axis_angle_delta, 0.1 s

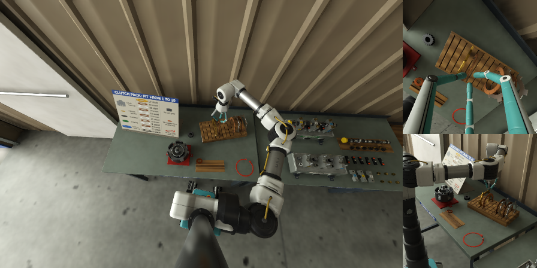R 605 -16 197, 0 0 -100, 36 -93 0, 21, tips 0 -16 199, 15 9 200, -15 8 199. Base. Camera 40 6 1122, 41 9 -91, 20 -98 0

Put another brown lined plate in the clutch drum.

position: 0.1 -0.1 -4.7; rotation: 0.46 0.04 -0.89 0.4; gripper: 0.9; thumb: 0.0 0.6 -0.2; index: -0.9 -0.5 -0.3; middle: 0.9 -0.5 -0.3
base: 0.0 0.0 0.0
